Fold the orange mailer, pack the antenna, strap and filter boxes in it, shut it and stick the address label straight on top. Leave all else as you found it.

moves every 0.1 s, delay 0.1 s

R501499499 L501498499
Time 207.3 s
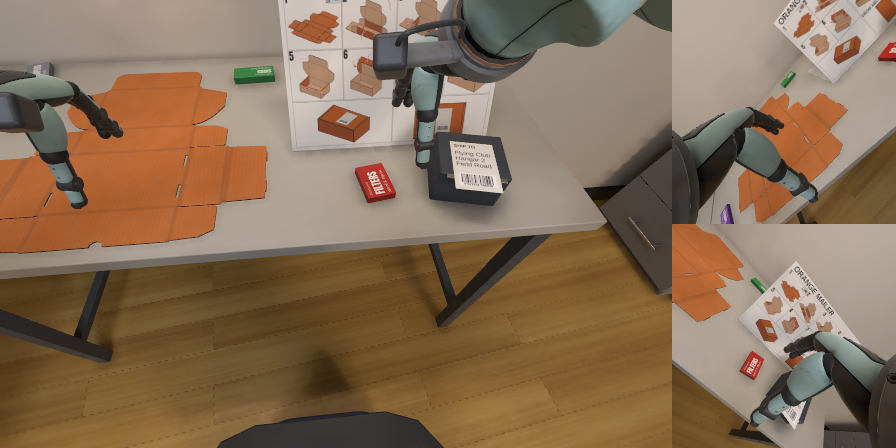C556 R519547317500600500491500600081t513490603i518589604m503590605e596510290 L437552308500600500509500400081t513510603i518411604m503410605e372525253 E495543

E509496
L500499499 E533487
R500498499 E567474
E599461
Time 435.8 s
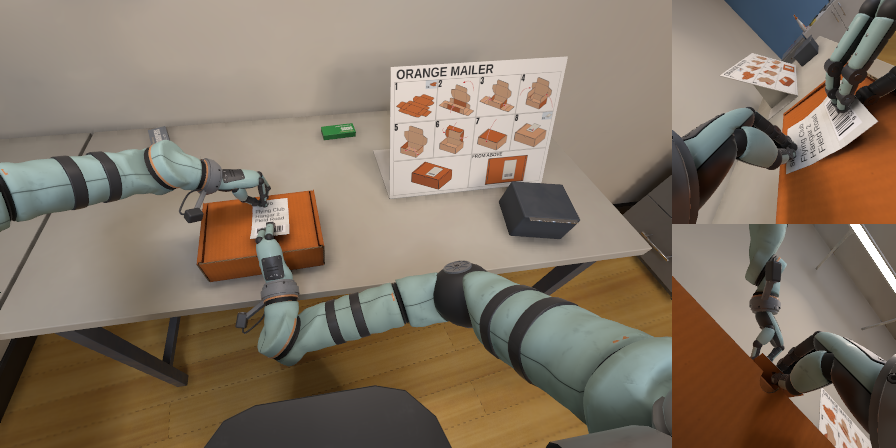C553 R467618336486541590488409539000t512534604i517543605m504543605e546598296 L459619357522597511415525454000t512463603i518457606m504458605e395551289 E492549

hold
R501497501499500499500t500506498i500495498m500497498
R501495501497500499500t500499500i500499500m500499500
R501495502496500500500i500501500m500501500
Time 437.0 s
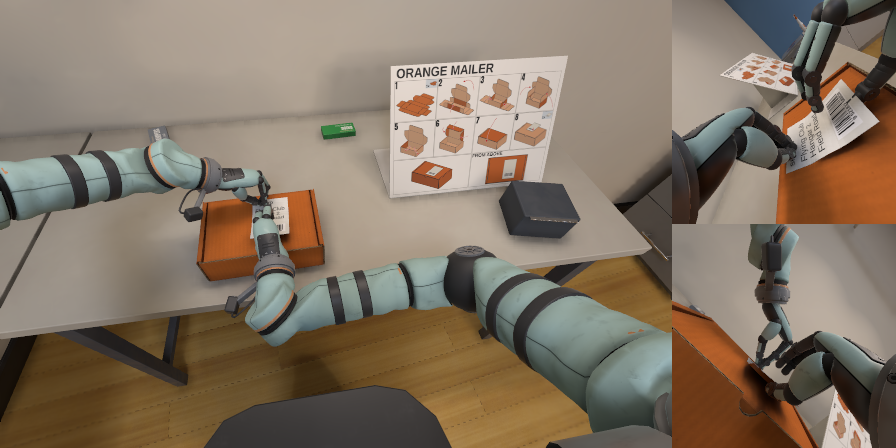C553 R466615339489568573485426566029t513516604i517559605m504557605e549593300 L459619358522597511415524454000t513463603i518457606m504459605e396551289 E492549

R501499504489501499500t500500501e499495503
R500499505486500499500t500503501
R500498507483500498500t500504501
R500498506484500498500t500504500
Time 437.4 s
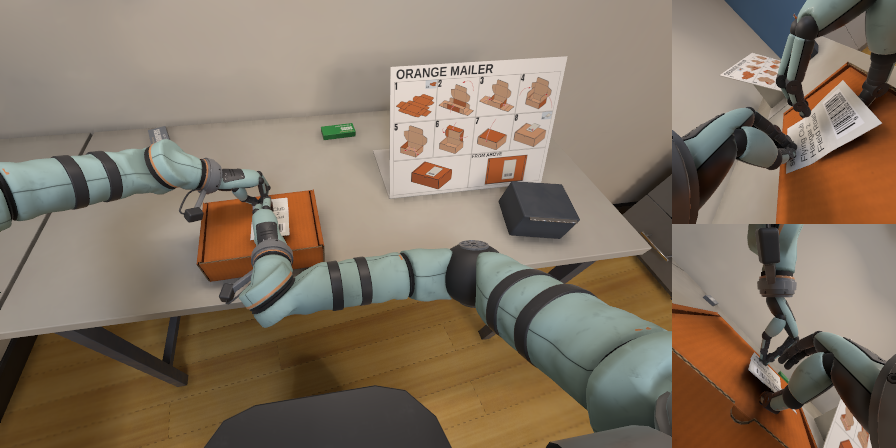C553 R466615340491580559485440579044t513509604i517565605m504566605e549592302 L459619358522597511415524454000t513463603i518457606m504459605e396551289 E492549

R501498505487500499500
R501499502491500499500
R502499499493500499500
R502499495495500500500e500500500
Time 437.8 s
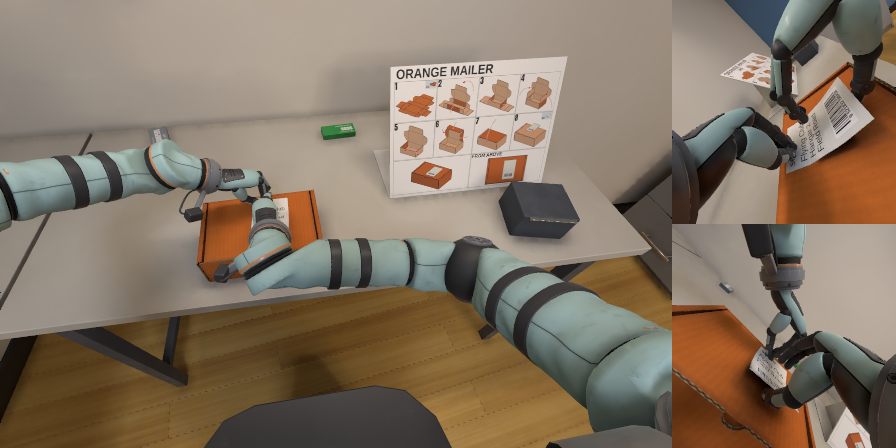C553 R466616341493591541483458589041t513512604i517565605m504566605e548591302 L459619358522597511415524454000t513463603i518457606m504459605e396551289 E492549

R503499493497500500500
R503498493
R503496493
R503495493
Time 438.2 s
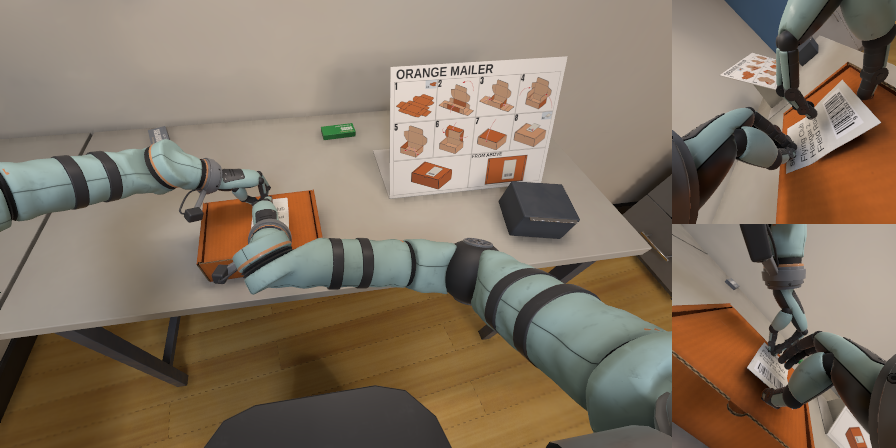C553 R466615338493592537483462591041t513512604i517565605m504566605e548592302 L459619358522597511415524454000t513463603i518457606m504459605e396551289 E492549

R502494493
R502495497
R501498500
hold
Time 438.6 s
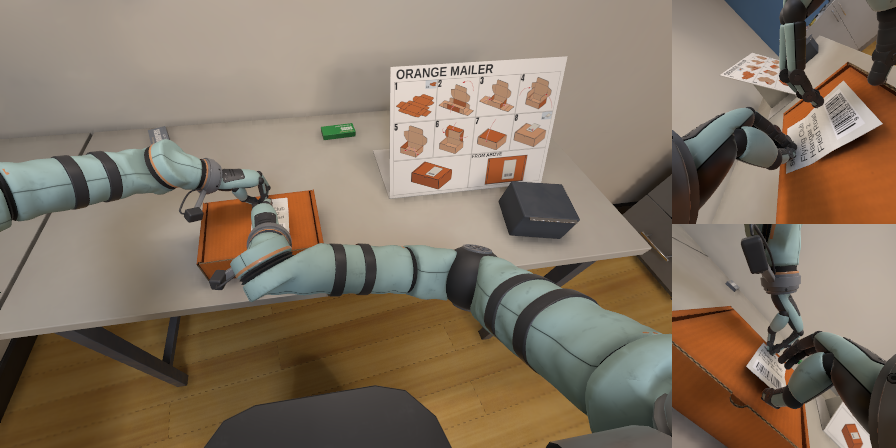C553 R467613335493592538483462591041t513512604i517565605m504566605e548593300 L459619358522597511415524454000t513463603i518457606m504459605e396551289 E492549

hold
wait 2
R501500501
hold
R501500502
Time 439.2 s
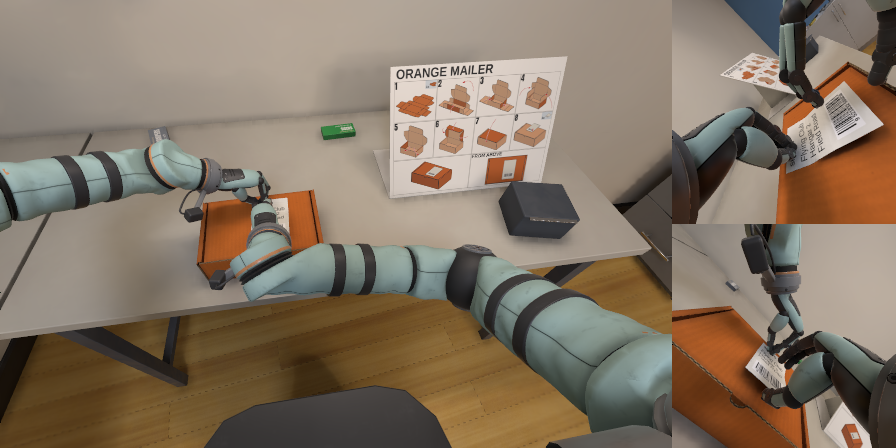C553 R467613335493592538483462591041t513512604i517565605m504566605e548593300 L459619358522597511415524454000t513463603i518457606m504459605e396551289 E492549

hold
hold
hold
R507499505500493501500t500505500i501495500m500495500
R513498509501485502500t500511500i501489500m500489500e535479519 L503508499
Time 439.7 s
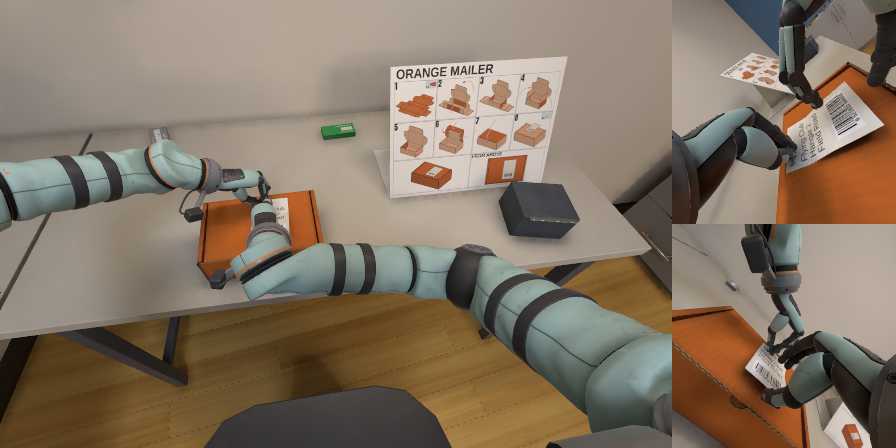C553 R467613336493592538483462591041t513512604i517565605m504566605e548593300 L459619358522597511415524454000t513463603i518457606m504459605e396551289 E492549

R516498511502481502500t500511500i500489500m500488500e541473521 L503507500
R516498511502481502500t500509500i500496500m500495500e539472517
R515498510502481502500t500502500i500496500m500496500e537472512 L502506499
R514497510502481502500t499502500i500498500e535473508 L501505499
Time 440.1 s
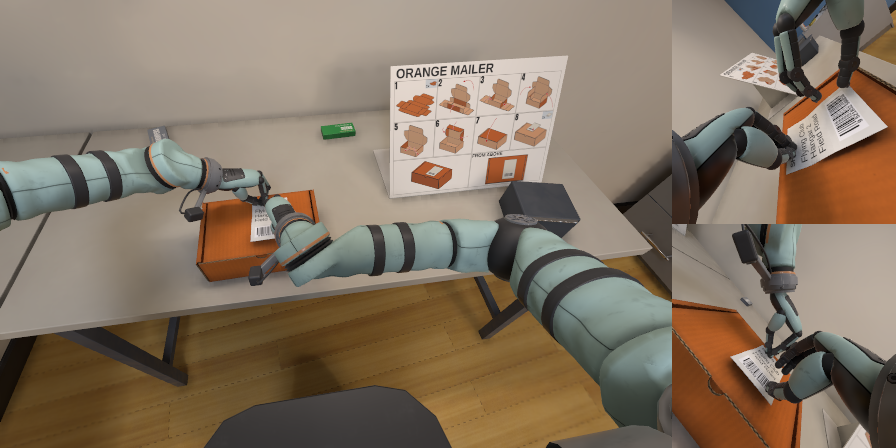C553 R472613340480591537460458581019t513524604i518555605m504555605e568580309 L459619357522597511415524454000t513462603i518457606m504460604e395550288 E492549

R514497510502481502500i500499500m500499500e533474506 L501504498
R515498510502482502500t501510497i499494498m500497499e530475504
R515497510502482502500t500501500i499500500m500499500e526476501 L501503499
R514497510503481502500t501506499i500495499m500497499e522477500 L501502499
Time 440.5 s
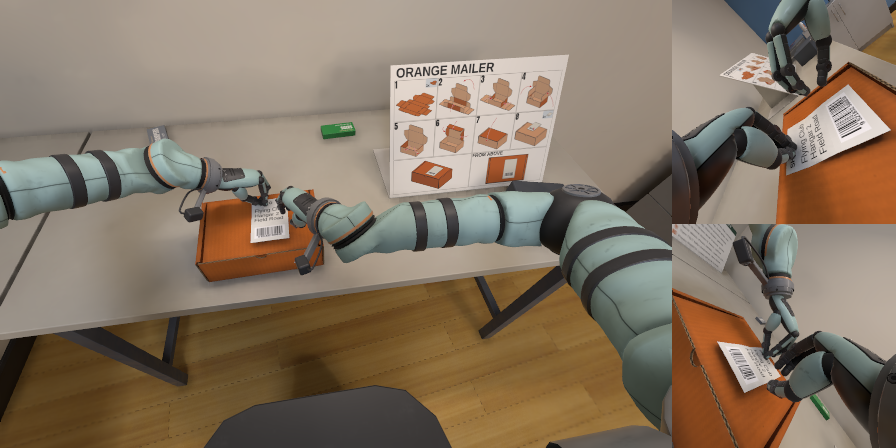C553 R477612343469589533442455568014t513526604i518552605m504553605e578571310 L460619357522597511415524454000t512462603i518457606m504460604e395550288 E492549

R513499510502482502500t499497501i501502501m500501500
R512502509501483502500t500502500i500499500m500499500 L500501498
R509509506501488502500t499497501i500503501m500501501
R505516503501493501500 L500500499
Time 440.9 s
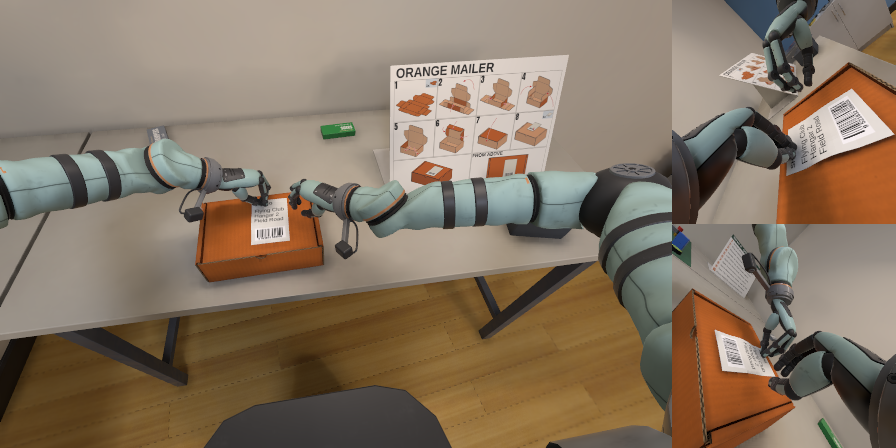C553 R483613347458587526427450547010t513529604i518551605m504552605e587564309 L460619357521597511415524454000t512463603i518457606m504459605e395550287 E492549

R502517501 L500499498
R500513500500499500500 L500499497
R500507498 L502499488
Rt500496501 L503499478t501496499
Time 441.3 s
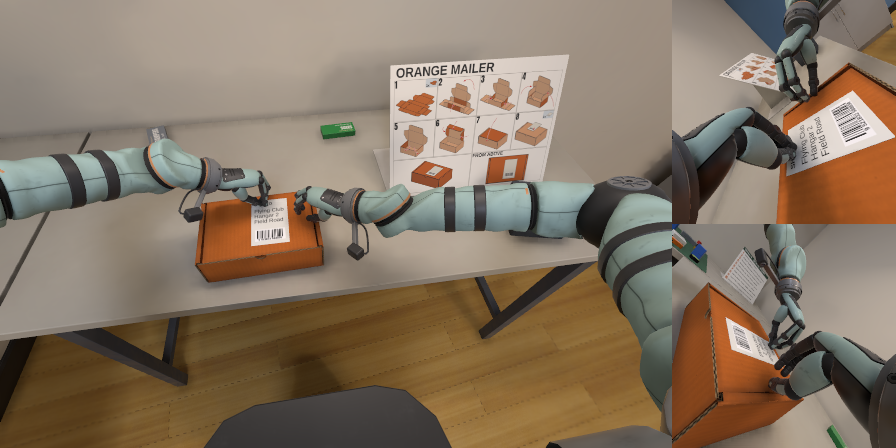C553 R484618348456586525425450543010t513530603i518552605m504552605e587567307 L460619356521597511415524454000t512463603i518457606m504459605e395550287 E492549

Rt500493502 L504499475
Rt500491503 L504500475
Rt501490503 L504500475
Rt501489503 L504500475t501498500i499504499m500501500
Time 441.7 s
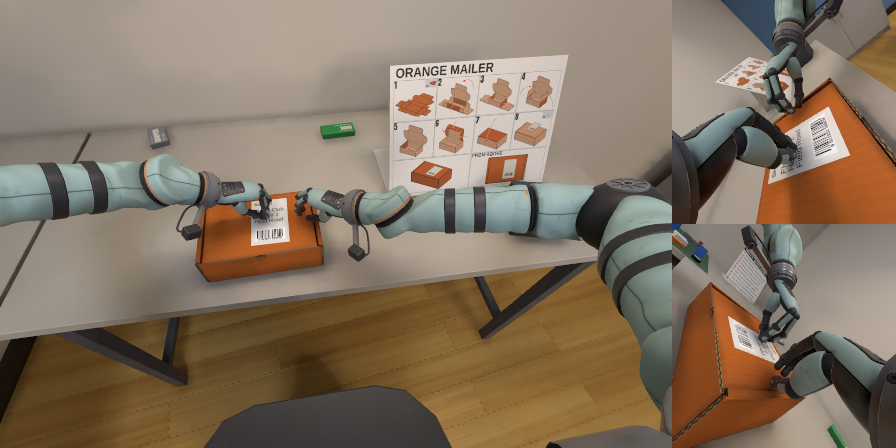C553 R484619348456587525425450543008t512532603i518553605m504552605e587568307 L461619347521597512415524454000t512464604i518458606m504459605e390545285 E492549

Rt501488503 L504499476
Rt501487503 L506499477
Rt501486503 L511500484t501499499i500503499m500500499
Rt501485503 L515500493i501502500
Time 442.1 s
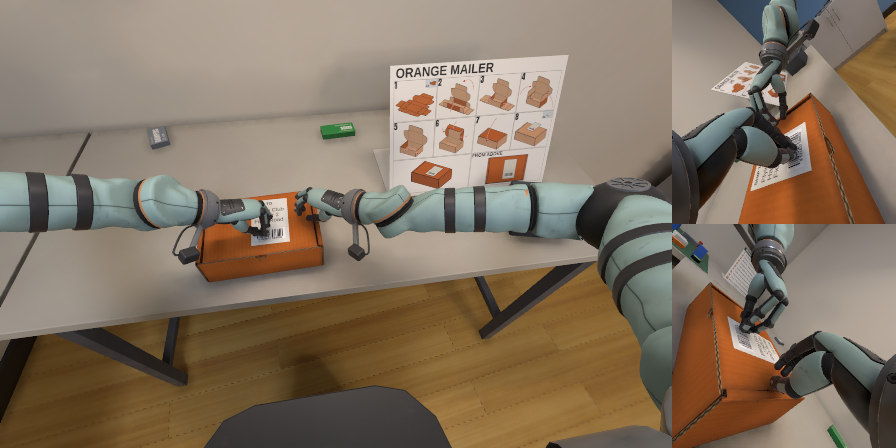C553 R484619348456587525425450543009t512531603i518553605m504552605e587568308 L464619335521597512415524454000t512465604i517458605m504460605e389539284 E492549

Rt501484503 L514499504
Rt502484503 L511499512t500497499i500502499
Rt502483503 L504498518
Rt501482503 L498498522
